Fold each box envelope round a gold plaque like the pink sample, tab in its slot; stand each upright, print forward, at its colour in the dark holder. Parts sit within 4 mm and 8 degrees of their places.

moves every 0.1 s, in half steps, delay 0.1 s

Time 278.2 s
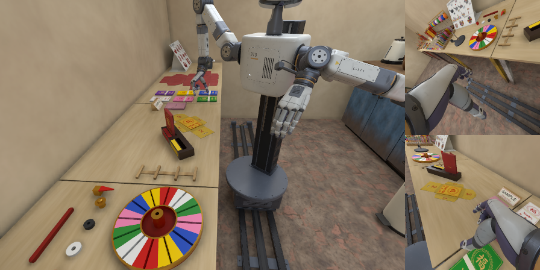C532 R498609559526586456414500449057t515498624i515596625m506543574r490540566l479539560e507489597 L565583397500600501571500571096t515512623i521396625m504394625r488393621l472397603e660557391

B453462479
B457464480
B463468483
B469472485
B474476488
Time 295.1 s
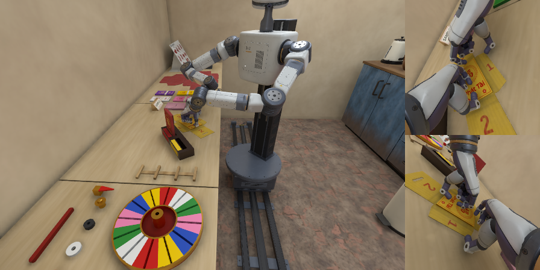C532 R483627501476595481424469442037t515511613i515582614m506543574r490540566l478539559e475587599 L484632478502600496561496421011t517472606i518436605m506457574r490460566l479460560e574585442

R498514499
R492510495 Li498494506
R488510493t501500500 Lt500499500i498493507
R486508492
Li498493507
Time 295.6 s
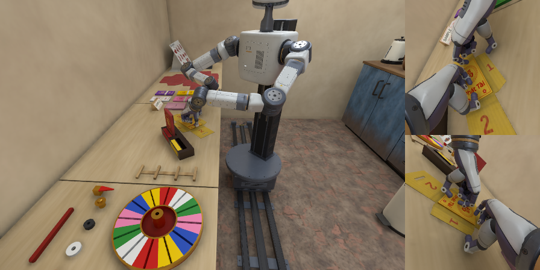C532 R483628501476595481424469442036t515512612i515582614m506543574r490540566l478539559e475587599 L484631478501600496561496421011t517472607i518436607m506457574r490460566l479460560e574585442

R492506495 Li498492506
R493500496
R493492496 Li498491506
R492486495
R491482492
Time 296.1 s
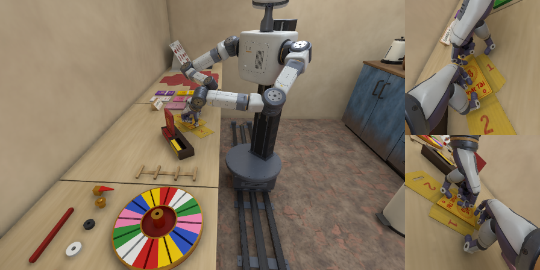C532 R482627500476595481424469442037t515511613i515582614m506543574r490540566l478539559e475586599 L484631478501600496561496421010t517472607i518436607m506457574r490460566l479460560e574585442

R487484490 Li498490507
R486486489
R484488488
R482490487 Li498489506
R479496485
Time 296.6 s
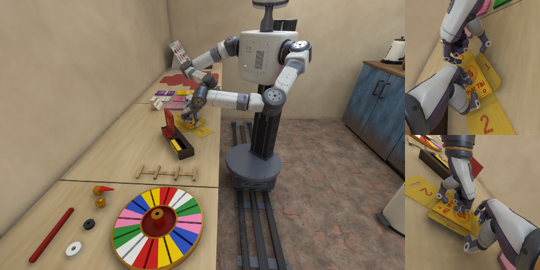C532 R481622499476595481424469442038t515510613i515582614m506543574r490540566l478539559e474584598 L484631478501600496561496421011t517472607i518435607m506457574r490460566l479460560e574585442

R477500483t501503500
R485502490t501503500
R497500501e497494501 Li498489506
R511502509e500496504
R518512516e503502507 Li497489507
